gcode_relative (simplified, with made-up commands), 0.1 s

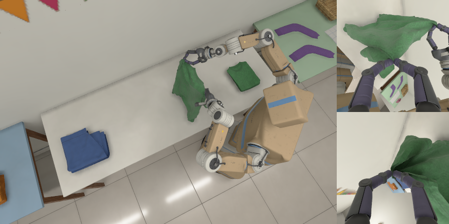R 625 -109 436, 77 25 -58, -63 22 -74, 0, tips 0 -9 145, 0 7 145. L 407 49 435, 37 -57 -74, 50 -54 67, 0, tips 0 10 144, 0 -6 144. Base. Camera 348 564 1512, 18 -28 -94, -87 -49 -2

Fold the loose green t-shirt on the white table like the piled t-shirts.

T1 G91 G1 X1.3 Y1.5 Z13.9 A-0.8 B-1.6 C-0.2 S0.0
T2 G91 G1 X0.3 Y1.0 Z13.7 A-1.4 B-1.2 C0.9 S0.0
